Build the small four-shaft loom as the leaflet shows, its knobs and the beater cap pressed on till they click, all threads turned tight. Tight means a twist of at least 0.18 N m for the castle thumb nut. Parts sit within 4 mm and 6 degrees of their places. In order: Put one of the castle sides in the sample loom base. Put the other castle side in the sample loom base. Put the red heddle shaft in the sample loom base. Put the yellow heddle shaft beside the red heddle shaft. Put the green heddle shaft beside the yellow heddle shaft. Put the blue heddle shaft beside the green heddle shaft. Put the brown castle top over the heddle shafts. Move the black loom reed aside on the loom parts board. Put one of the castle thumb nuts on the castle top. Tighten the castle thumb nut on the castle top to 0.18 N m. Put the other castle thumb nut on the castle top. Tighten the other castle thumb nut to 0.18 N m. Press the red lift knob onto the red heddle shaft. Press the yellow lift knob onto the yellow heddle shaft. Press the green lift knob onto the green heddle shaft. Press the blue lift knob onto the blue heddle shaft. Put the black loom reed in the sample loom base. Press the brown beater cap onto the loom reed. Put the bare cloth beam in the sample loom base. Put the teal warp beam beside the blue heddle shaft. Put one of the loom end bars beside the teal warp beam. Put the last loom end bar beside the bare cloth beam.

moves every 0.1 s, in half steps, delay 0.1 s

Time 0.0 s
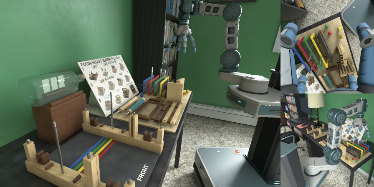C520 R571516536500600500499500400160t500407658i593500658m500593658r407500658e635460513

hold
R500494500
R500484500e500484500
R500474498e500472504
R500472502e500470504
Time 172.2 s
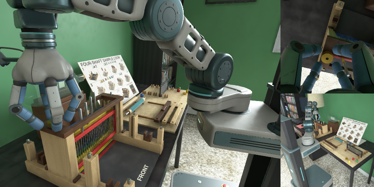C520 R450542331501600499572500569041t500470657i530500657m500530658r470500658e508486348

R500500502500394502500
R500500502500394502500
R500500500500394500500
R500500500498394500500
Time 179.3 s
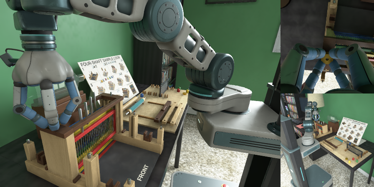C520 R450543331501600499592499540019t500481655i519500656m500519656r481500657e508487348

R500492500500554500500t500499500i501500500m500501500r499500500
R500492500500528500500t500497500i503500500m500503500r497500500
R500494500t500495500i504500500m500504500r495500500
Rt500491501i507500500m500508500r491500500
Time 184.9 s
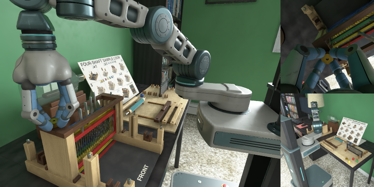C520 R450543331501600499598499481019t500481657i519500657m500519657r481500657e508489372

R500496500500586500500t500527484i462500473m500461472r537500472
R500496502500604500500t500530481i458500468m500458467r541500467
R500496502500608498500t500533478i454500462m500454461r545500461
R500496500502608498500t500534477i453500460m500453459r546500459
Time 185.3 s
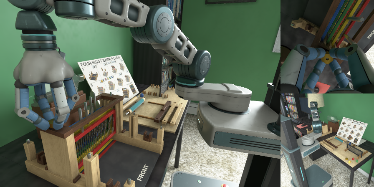C520 R450543331501600498571498429019t500481657i519500657m500519657r481500657e508488370

R500496500502606498500e498490464
R500494500502606500500
R500494502502606500500
R500496502502606500500
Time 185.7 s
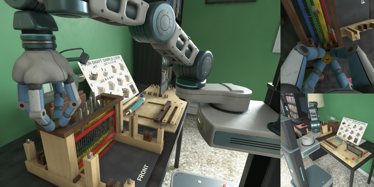C520 R450543331501600499499499400019t500481657i519500657m500519657r481500657e507488363

R500496502502606498500
R500494500502606498500
R500496500502606500500
R500496502502606500500
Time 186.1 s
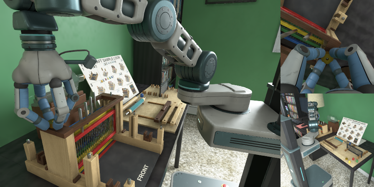C520 R450543331501600499429500430019t500481657i519500657m500519657r481500657e507487358

R500494502500606500500
R500494502500606500500
R500496500500604498500
R500496500502604498500
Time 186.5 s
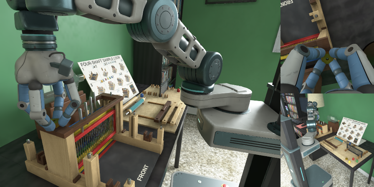C520 R450543331501600499400501500019t500481657i519500657m500519657r481500657e507487353

R500494500502606498500
R500494500500606500500
R500494502500606500500
R500494500500606500500r546500458
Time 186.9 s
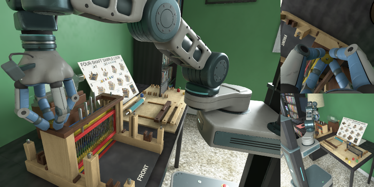C520 R450543331501600499429502570019t500481657i519500657m500519657r481500657e507487350

R500496500500606500500
R500494500500606500500
R500494500500606498500
R500494502500606498500
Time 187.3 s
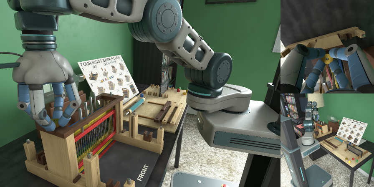C520 R450543331501600499499501600019t500481657i519500657m500519657r481500657e508487348

R500494502500606500500
R500494500502606500500
R500494500500606500500
R500494502500606500500
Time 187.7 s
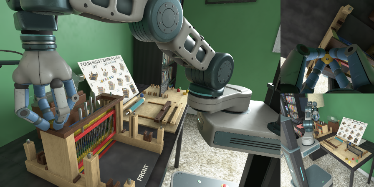C520 R450543331501600499570500572019t500481657i519500657m500519657r481500657e508487348

R500494502500602500500t500526485i462500473m500461472r538500471
R500494502500580500500t500509496i486500493m500485493r515500492
R500494502500554500500t500499500i501500500m500501500r499500500
R500496502500528500500t500497500i503500500m500503500r497500500
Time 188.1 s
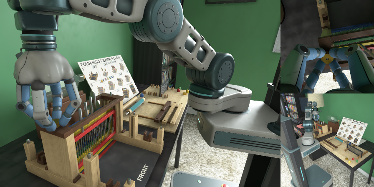C520 R450543331501600499599500515020t500480657i520500657m500520657r480500657e508487347

Rt500495499i505500499m500504499r496500499
Rt500491499i509500499m500509499r491500499
R500500500t500492500i508500500r491500500
Rt500495501r494500501
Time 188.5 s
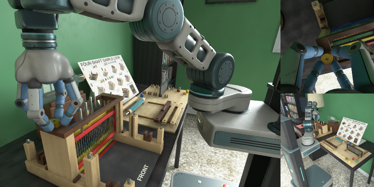C520 R450543332500600499600500507035t500473657i527500657m500526657r473500657e508487348

Ri502500501m500502501
R502500500500478500500
R500500500500436500500r501500500
R500500500500404500500
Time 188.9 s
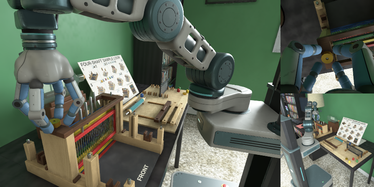C520 R450543331501600499598500519042t500470658i530500658m500530658r469500658e508487348

R500500502498394500500
R502500500498394500500
R500500500498394502500
R500498500500394502500
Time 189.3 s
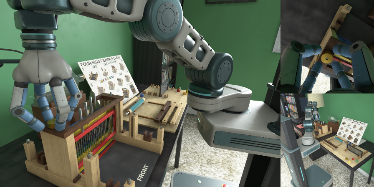C520 R450543331501600499557500582041t500470658i530500658m500530658r470500658e508487348

R500498502500394502500
R500500500500394500500
R500500500498394500500
R500500500498394500500
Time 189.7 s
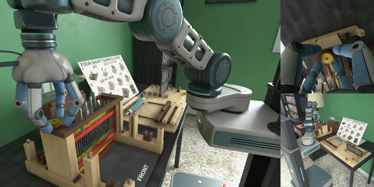C520 R450543331501600499483501599041t500470658i530500658m500530658r470500658e508486349

R500500502500394502500e502498498
R502500500500394502500
R502500500500394500500
R500500502500394500500
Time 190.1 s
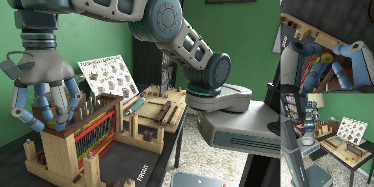C520 R450543331500600499419501558041t500470658i530500658m500530658r470500658e508487349

R500500502498392500500
R502500498498392500500
R500500502500394500500
R500500502500394502500
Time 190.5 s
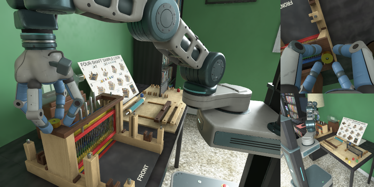C520 R450543331501600499401501483041t500470658i530500658m500530658r470500658e507487351

R500500500498394502500
R500500500498394500500
R500498500500394500500
R500498500500394502500e502500520
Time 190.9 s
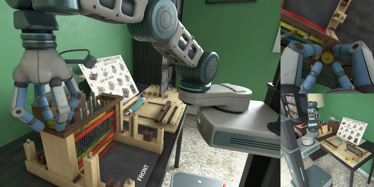C520 R450543332501600499442500419041t500470658i530500658m500530658r470500658e507487356

R500500500498396502500
R500500500498396500500
R500500502498394500500
R500498500498394502500
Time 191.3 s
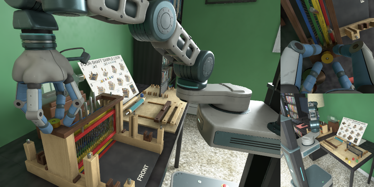C520 R450543332501600499516499401041t500470658i530500658m500530658r470500658e507487361

R500498500498396502500
R500500500498396500500
R500500500498394500500
R500500500498408502500t500512500i487500500m500487500r512500500
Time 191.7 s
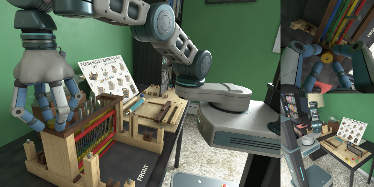C520 R450543331501600499581499441041t500470658i530500658m500530658r470500658e508487367

R500498500498434502500
R500498500498462500500t500513500i487500500m500487500r512500500
R500498500500484500500t500508496i488500494m500488494r513500494
Rt500520487i470500479m500469479r531500479
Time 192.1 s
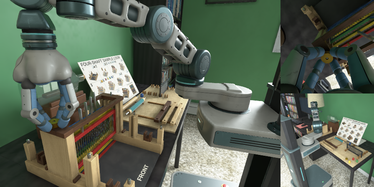C520 R450543332501600499598499481023t500479659i521500659m500521659r478500659e508488372

Rt500531477i456500463m500456462r545500462
Rt500531478i456500463m500456463r544500463
R500496500498508500500t500531478i455500461m500455461r545500461
R500496500500544500500
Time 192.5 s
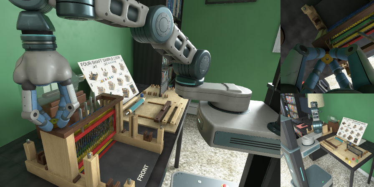C520 R450543331501600499598499480019t500481656i519500657m500519657r481500657e508488372

R500496500500584500500
R500496500500602500500
R500496500500606500500
R500496500502608498500
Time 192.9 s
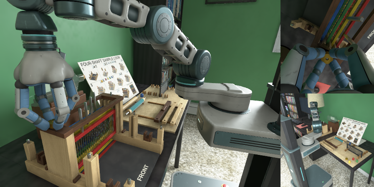C520 R450543331501600498571498429019t500481656i519500657m500519657r481500657e508489369

R500496500502608498500
R500496502502608500500
R500494502502606500500e500490464
R500494502502606498500
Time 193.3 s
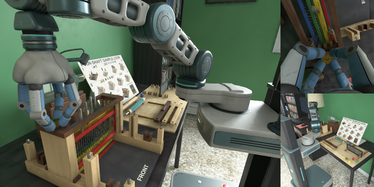C520 R450543331501600498500498400019t500481656i519500657m500519657r481500657e508488364

R500496502502606498500
R500496502502608498500
R500496502502608500500
R500496502502606500500
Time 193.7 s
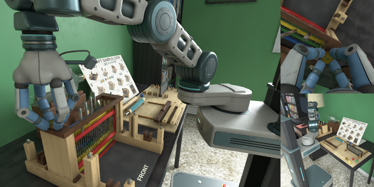C520 R450543331501600498429499430019t500481656i519500657m500519657r481500657e507488357

R500494502502606498500
R500494502502606498500
R502494502502606498500
R502494502500606498500
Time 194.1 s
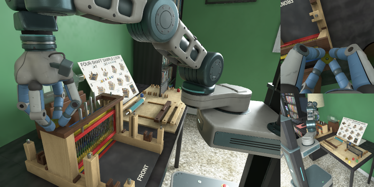C520 R450543331501600499400501499019t500481656i519500657m500518657r481500657e507487352

R502496502500608500500
R502496502500608500500
R500496500500602498500
R500496500500578498500
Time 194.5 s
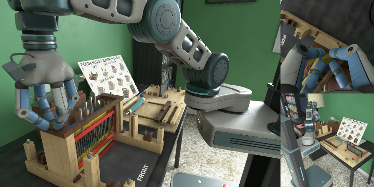C520 R450543331500600499428501569018t500481656i519500656m500518657r481500657e507487349

R500500502500476502500
hold
hold
Rt500530480m500455461r545499461
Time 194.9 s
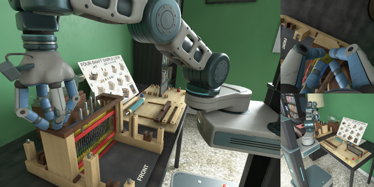C520 R450543331500600499427501569019t500481656i519500656m500518657r481500657e507488349

hold
Rt500520488i468500478m500467477r533500477
R500498500t500505498i492500496m500492496r509500496
Rt500499500i501500500m500502500r498500500
Rt500497500i503500500m500503500r497500500
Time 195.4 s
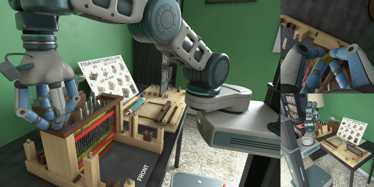C520 R450543331500600499427501569021t500480656i520500657m500520657r480500657e507487349

Rt500494500i507500500m500508500r493500500
Rt500491501i509500500m500510500r491500500
Rm500508500
Rt500497501m500504500r496500500
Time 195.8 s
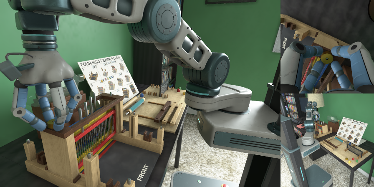C520 R450543331500600499427501568037t500472657i527500657m500528657r472500657e507487349

hold
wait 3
R500494502t500499500
R502478502
R502460504
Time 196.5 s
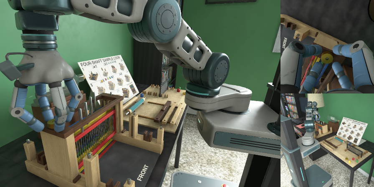C520 R450543331500600499427501568041t500470657i530500657m500530657r470500657e508487349

R507442511502500500500
R515434522502498498500
R527444539504494498500
R534464552506490499500
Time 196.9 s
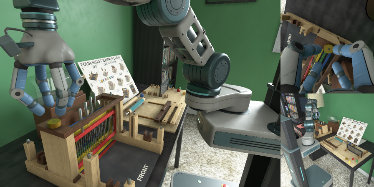C520 R452532334501600500426501568041t500470657i530500657m500530657r470500657e514476355

R542490564506488499500e530478497
R549508571506486497500e516502468
R550518563505486495500e512512464
R543518555507490495500e521512473
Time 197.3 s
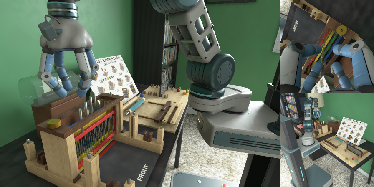C520 R460528347501600503421499561042t500470657i530500657m500530657r470500657e520470357

R538518552508492497500e528512479
R540520552506490497500e533514486
R546522563505488495500e538514498
R551522575507488495500e545516505
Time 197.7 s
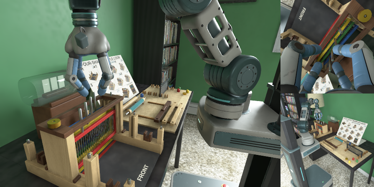C520 R469531358502600506417498555042t500470657i530500657m500530657r470500657e525472352

R539516556506492497500e547508507
R517508524e539498506
Re531490504
Re531484506
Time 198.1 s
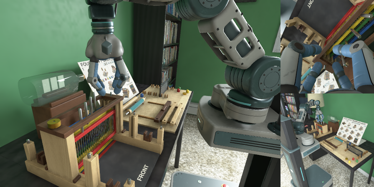C520 R476534369504600509413499550042t500470657i530500657m500530657r470500657e535474353

R502498498e531480508
Re529478511
Re523478511
Re518478512
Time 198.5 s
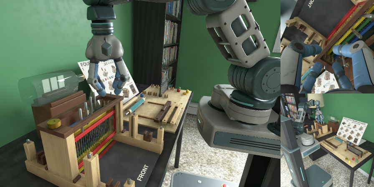C520 R476535369504599510414499550042t500470657i530500657m500530657r470500657e540470355

R505500509500498500500t500501500i499500500m500499500e520474516
R527510543502492500500t500505499i493500498m500493498r507500498e535474522
R551518577502486498500t500501500i499500500m500499500r501500500
R565522591502484498500
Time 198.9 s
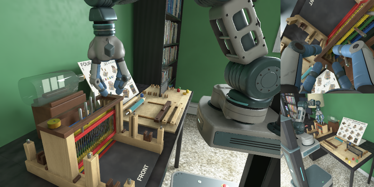C520 R478536373504599511412498548039t500471657i529500657m500529657r471500657e545464358

R563524593504484498500m500503501r497500501
R563526593504484498500i502500501
R565524593504484496500
R565524593504484496500
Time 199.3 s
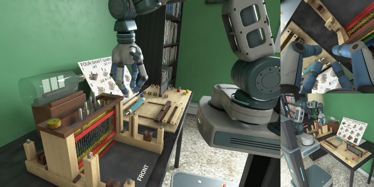C520 R492541392504599513407499537039t500471657i529500657m500529657r471500657e556460364

R558522584504486496500
R534514552502492498500
hold
R500500500
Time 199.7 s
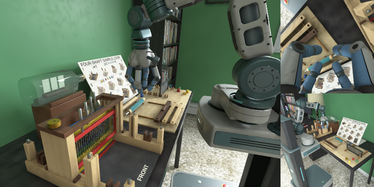C520 R504545408505599515404501528039t500471657i530500658m500529657r471500657e561458368

hold
hold
hold
hold
R500502500
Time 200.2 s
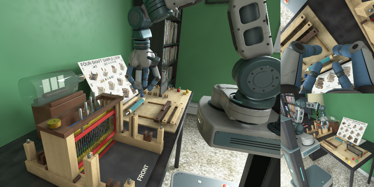C520 R504545408505599515404501528039t500471657i530500658m500529657r471500657e561458368

hold
hold
R505502505
R527510537500494498500
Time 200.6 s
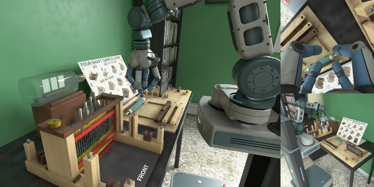C520 R504545408505599515404501528039t500471657i530500658m500529657r471500657e561458368

R553520572502486498500
R565524591500484498500e517502526
R567524593500484498500
R565524593500484496500
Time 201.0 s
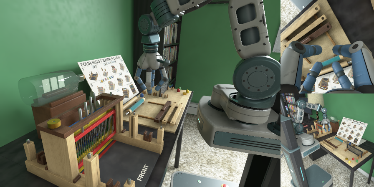C520 R515550423505599515402502519039t500471657i530500658m500529657r471500657e563458371

R563524593500484496500i498500500m500499500r501500500
R563524593500484498500i499500500
R565524593500486498500e477498543
R565524593498486498500e466496550
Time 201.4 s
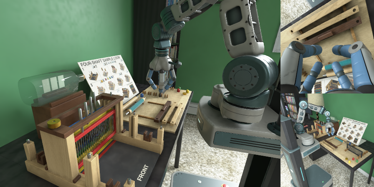C520 R529555443505599515400504507039t500471657i529500658m500529657r471500657e563459379

R561526593498484498500e467500562
R564524595498484498500e476508571
R565524593496484498500m500501500e479510581
R565526593496484498500
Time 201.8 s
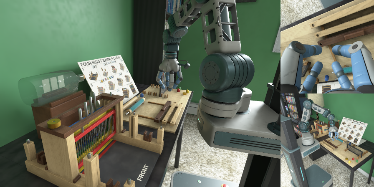C520 R542560463505599513400505496038t500471657i529500658m500529657r471500657e556459392

R564524595496484498500
R565524593496484500500
R563524593496484500500i499500500m500499500
R565524593496484500500i501500500
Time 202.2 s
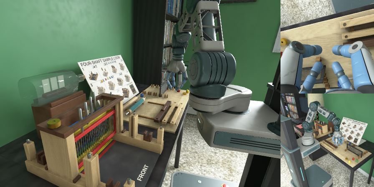C520 R556566482503600509401505483039t500471657i529500658m500529657r471500657e555463412

R564524595494484501500i501500500
R564526595494484501500i501500500
R563526593494484501500
R561526588494484501500
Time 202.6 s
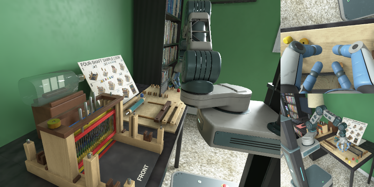C520 R570571502502600504404503471038t500471657i529500658m500528657r471500657e558472433

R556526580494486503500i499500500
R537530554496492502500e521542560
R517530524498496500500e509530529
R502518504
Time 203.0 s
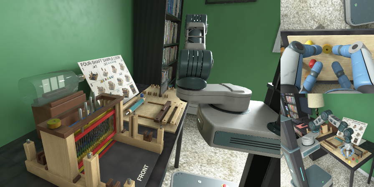C520 R580577516500600500407500463038t500471657i528500658m500528657r471500657e563482452

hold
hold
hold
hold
